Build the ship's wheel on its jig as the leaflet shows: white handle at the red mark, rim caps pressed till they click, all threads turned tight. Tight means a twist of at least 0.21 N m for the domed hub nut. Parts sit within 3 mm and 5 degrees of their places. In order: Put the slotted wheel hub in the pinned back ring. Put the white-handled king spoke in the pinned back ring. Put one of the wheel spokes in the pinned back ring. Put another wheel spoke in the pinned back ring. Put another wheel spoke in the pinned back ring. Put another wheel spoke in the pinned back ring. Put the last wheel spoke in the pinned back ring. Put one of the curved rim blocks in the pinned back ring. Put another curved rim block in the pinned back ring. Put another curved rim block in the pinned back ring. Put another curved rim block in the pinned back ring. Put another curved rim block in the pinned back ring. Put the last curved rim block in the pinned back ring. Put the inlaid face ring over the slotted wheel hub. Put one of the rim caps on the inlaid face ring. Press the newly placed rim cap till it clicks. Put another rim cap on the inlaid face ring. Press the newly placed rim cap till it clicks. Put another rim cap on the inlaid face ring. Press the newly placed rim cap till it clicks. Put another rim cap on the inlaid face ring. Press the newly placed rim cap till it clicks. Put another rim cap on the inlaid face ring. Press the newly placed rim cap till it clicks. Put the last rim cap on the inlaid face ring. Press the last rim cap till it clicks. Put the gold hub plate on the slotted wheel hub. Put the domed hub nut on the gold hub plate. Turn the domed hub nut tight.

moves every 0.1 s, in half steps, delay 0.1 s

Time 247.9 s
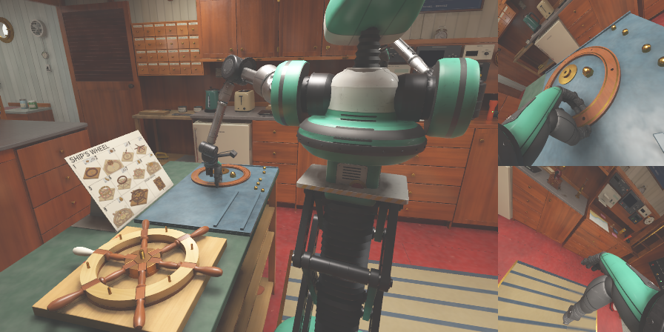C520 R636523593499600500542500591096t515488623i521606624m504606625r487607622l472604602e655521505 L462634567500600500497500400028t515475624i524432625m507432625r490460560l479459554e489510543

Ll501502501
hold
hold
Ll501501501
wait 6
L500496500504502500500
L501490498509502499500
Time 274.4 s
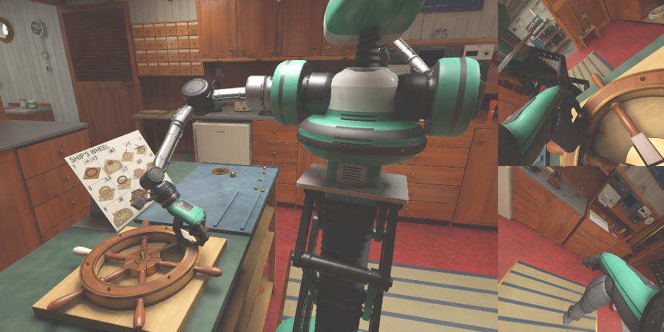C520 R636523593499600500542500591096t515488623i521606624m504606625r487607622l472604602e655521505 L459624429504600499403504524007t518469607i519439608m507455563r490457556l478458551e458530501

Lt500504499m500502507r500503504
Lm500502508r500502506l501502506
Lm500500506r500500504l500501503
Lm500499504r500500503l500500503
Lr500500502l500500502
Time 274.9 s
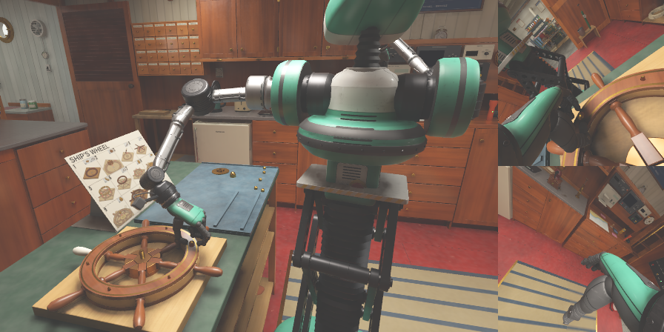C520 R636523593499600500542500591096t515488623i521606624m504606625r487607622l472604602e655521505 L459624429504600499403504524014t518474606i518433608m507457571r490460562l478460556e458530501

Lm500500502r500501503
Lr500500502
L501496498r500500502l501500501
L500488500
L500480500502500501500
L499476497500500504500l500501501
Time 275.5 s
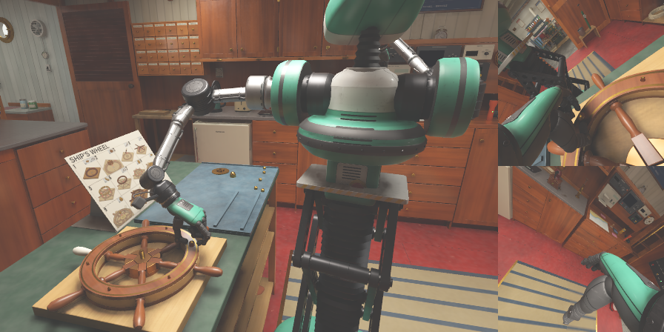C520 R636523593499600500542500591096t515488623i521606624m504606625r487607622l472604602e655521505 L459623429504600499403504524014t518474606i518433608m507457574r490460566l479460559e458530502

L500480496500500506500
L499490497500500504500
hold
L500500500
hold
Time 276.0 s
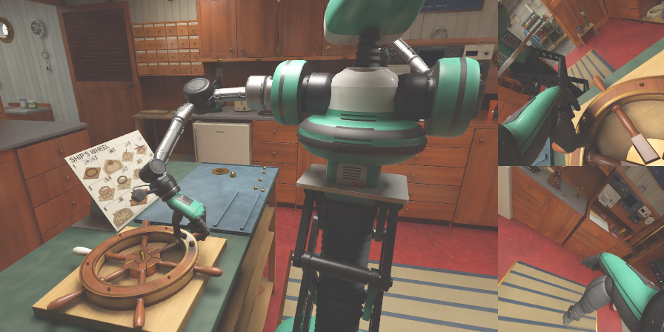C520 R636523593499600500542500591096t515488623i521606624m504606625r487607622l472604602e655521505 L458620428501600500403501524014t518474606i518433608m507457574r490460566l478461560e459529504

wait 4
Lt500495500i500505500
hold
Li501505500
L502500501i501505500
Lt500499500i501505500
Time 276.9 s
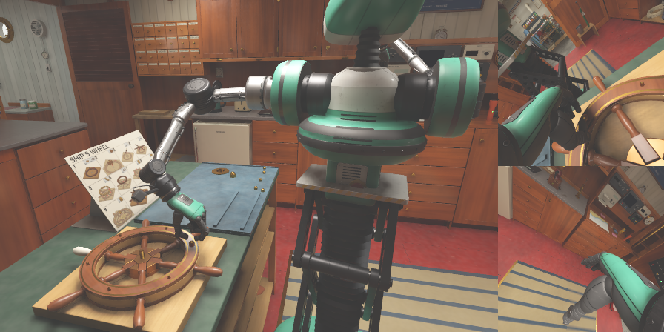C520 R636523593499600500542500591096t515488623i521606624m504606625r487607622l472604602e655521505 L458620429501600500403501524007t518469606i518438608m507457574r490460566l478461560e459529504

L500502500t500498500i500505500
Lt500497500i500505500
L501502498t500496500i500505500
L501508498t500496500i501505500
L500514500t500497500i501504500
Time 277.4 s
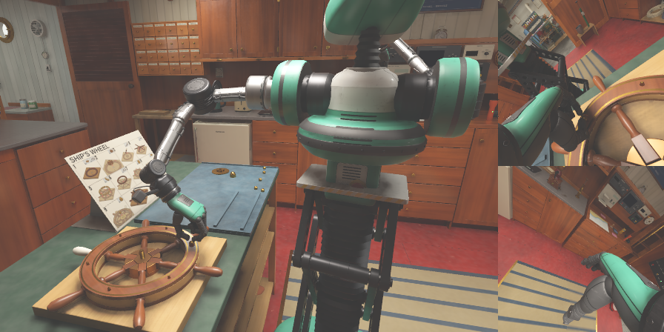C520 R636523593499600500542500591096t515488623i521606624m504606625r487607622l472604602e655521505 L459620428501600500403501524000t518465606i519446608m507457574r490460566l478461560e459529504

L500520500t500497500
L499526502502500501500t500497500
L499530504
L499534504
L499536504503500499500
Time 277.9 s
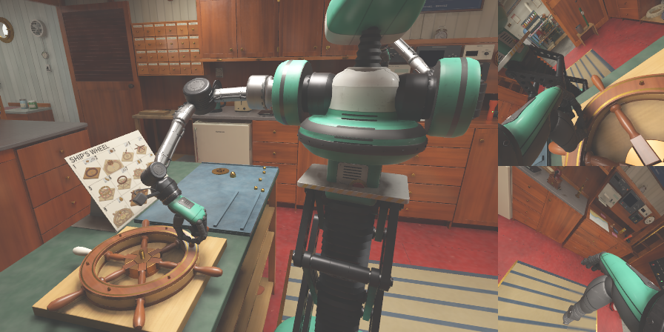C520 R637523593499600500542500591096t515488623i521606624m504606625r487607622l472604602e655521505 L459622428500600499403501524000t517463604i520449605m507457574r490460566l478461560e458529502

L499538504
hold
L499534504t500499502i499500502
L499524504t501492499i500505499m500500497r500500498l501499498
L499514504t502486495i502511495r500500497
L500512504t503485494i503512494m500500497l501500497
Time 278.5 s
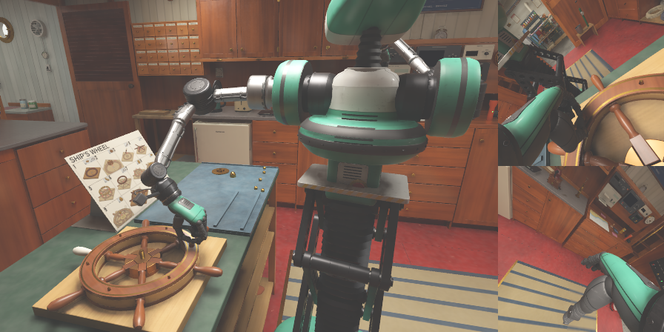C520 R637523594499600500542500591096t515488623i521606624m504606625r487607622l472604602e655521505 L459622428500600499403501524000t517463603i520448604m507457574r490460566l479461559e458529502

Li502511495m500500497r500500497l501500497
L501512503m500500497r500500497
Lt503486494m500500497r500500497l500500498
L501508503l500500498
L500484504t502492497i501504497m499500500r500499500l501500500
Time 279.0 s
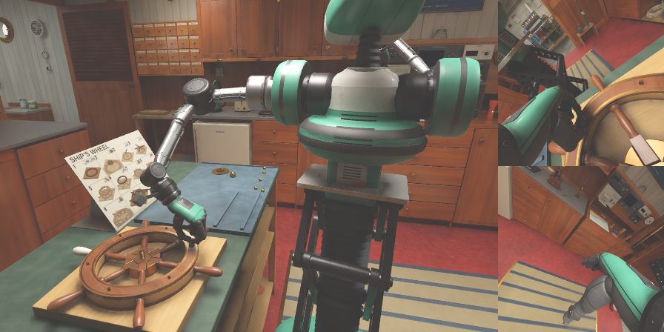C520 R637523593499600500542500591096t515488623i521606624m504606625r487607622l472604602e655521505 L459622428501600500403501524000t517461603i520451604m507456569r490460561l479460555e458529502

L505456510t501503500i499492501m499501503r500500503l500500503
L515438534500504500500t500511502i498484502m500500506r500500504
L529440565500510500500t500512503i497484503r500500504l500501503
L541464593500516500500t500510504l500500502e560504616
L548490609500520500500t500504501i499496501r500500502l500500502
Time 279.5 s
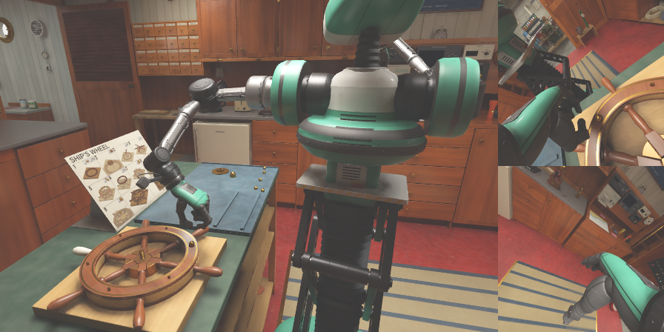C520 R636522593500600500542500591096t515488623i521606624m504606625r487607622l472604602e655521505 L462611435501600500404501527007t517469605i519437607m506457573r490460564l479461557e463530516

L551504616500522500500t500502500
L552506615501526498500
L553508613501528498500
L553508613503530499500
L552506615503530499500
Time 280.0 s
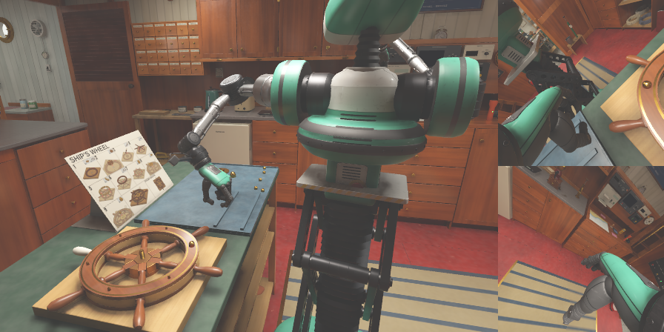C520 R636523593500600500542500591096t515488623i521606624m504606625r487607622l472604602e655521505 L475611465501600500412501547013t517473607i518433608m507456574r490460566l479461559e489527545

L552506615500532500500e643462547
L552506615500532500500e647462531
L552506615501534498500e641466512
L552506615501534498500
L553508613501532498500
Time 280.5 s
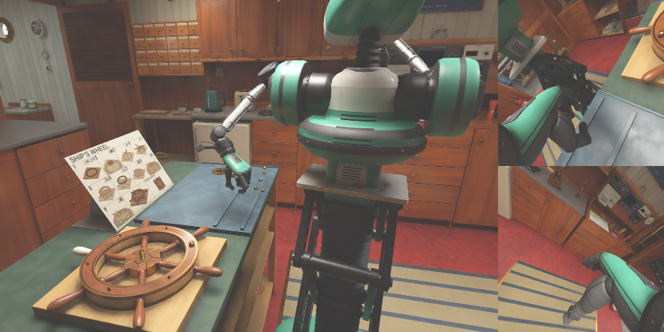C520 R636523593499600500542500591096t515488623i521606624m504606625r487607622l472604602e655521505 L489612495500600500430501571014t517473607i518433608m507456574r490460566l479461559e527517556

L551506612501532498500
L550508614501530498500
L552508615503528499500e568480475
L553508613502528501500e538472478
L551512608500524500500e509470488
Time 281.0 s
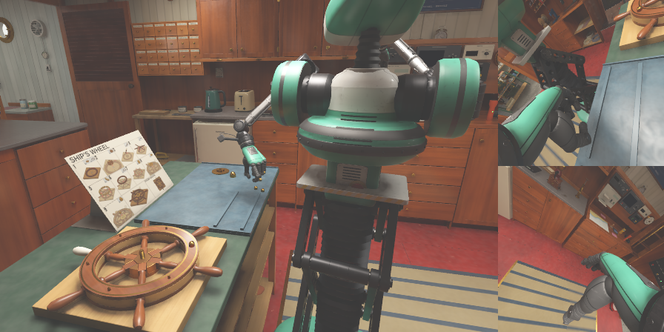C520 R636523593499600500542500591096t515488623i521606624m504606625r487607622l472604602e655521505 L503614526500600499453501588014t517473607i518433608m507456574r490460566l479461559e554510551

L545522599501520498500e506494496
L532538577503516499500e505522504
L522554549503514499500e503546510
L510558525e496544511
L503552508500504500500e491540512
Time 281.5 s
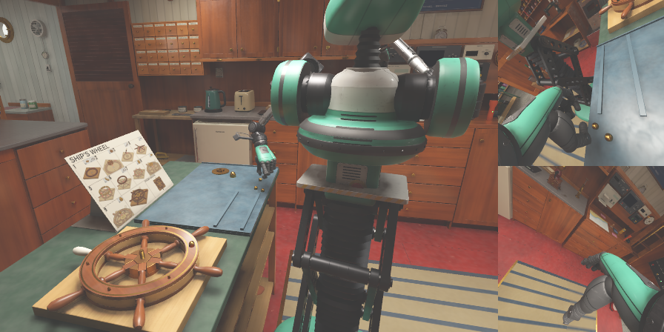C520 R636523593499600500542500591096t515488623i521606624m504606625r487607622l472604602e655521505 L514622548500600499470501595014t517473607i518433608m507456574r490460566l479461559e557512550

L500530500e492520505
Le499508502
hold
hold
hold
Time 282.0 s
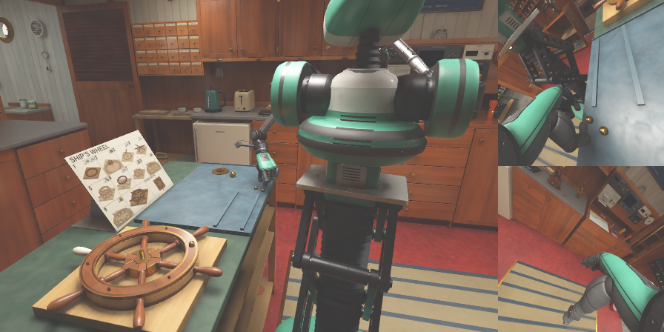C520 R636523593499600500542500591096t515488623i521606624m504606625r487607622l472604602e655522505 L514630549500600499472501596014t517473607i518433608m507456574r490460566l479461559e556518552

hold
hold
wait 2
L501508498
L501518498502502501500
L500528500
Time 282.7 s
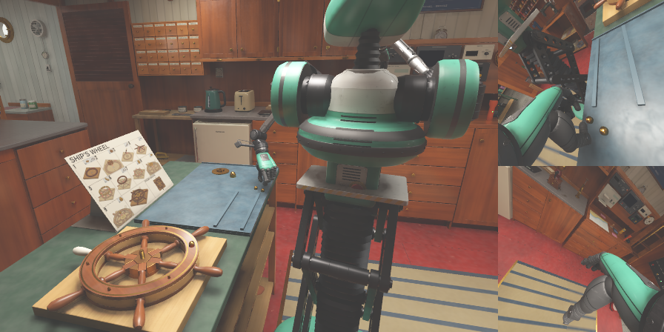C520 R636523593499600500542500591096t515488623i521606624m504606625r487607622l472604602e655521505 L514630549500600499472501596014t517473607i518433608m507456574r490460566l479461559e555518552

L500534500
L500532500
L500524500
L500516500
L500510500
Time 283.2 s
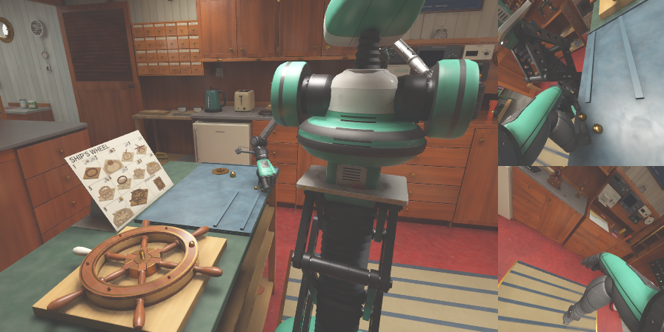C520 R636523593499600500542500591096t515488623i521606624m504606625r487607622l472604602e655521505 L514638549500600500473500596014t517473607i518433608m507456574r490460566l479461559e554524553

hold
hold
Lt500497500i500503500
Lt500495500i500505500
hold
Lt500497500i500505500
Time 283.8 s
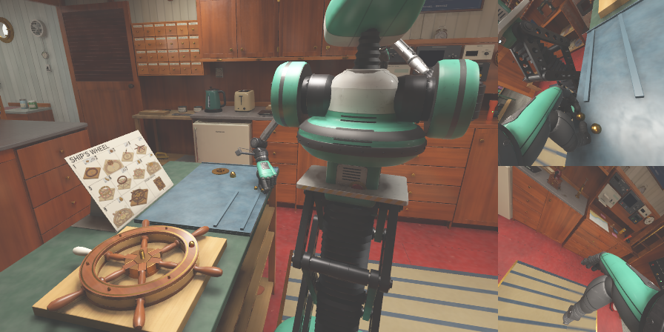C520 R636523593499600500542500591096t515488623i521606624m504606625r487607622l472604602e655521505 L514639549500600500473500596010t517471607i518436608m507456574r490460566l479461559e554525553

Lt500498500i500505500
hold
Lt500502499i500501500
Lt500499498i500502498m500500499r500500499l500500499
Lt501496497i501504497m500500497r500500497l500500497
